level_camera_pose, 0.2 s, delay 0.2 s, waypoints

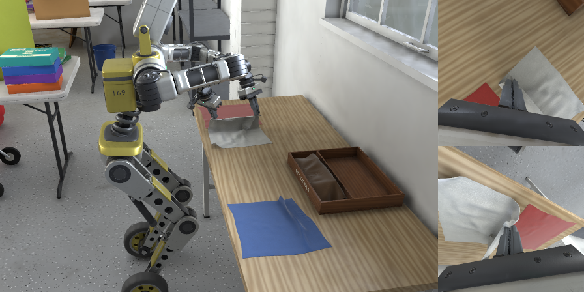R -25 776 1767, 26 90 36, -77 -4 64, 2. L 167 776 1805, 31 91 -28, -65 0 -76, 2. Base. Camera 866, 0 47 89, 100 0 0
R494694692526590536423496564002 L542694701531591472435500424002 B500500500

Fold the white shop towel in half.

R495694686525591535424496565000 L543694695532591473434500425000
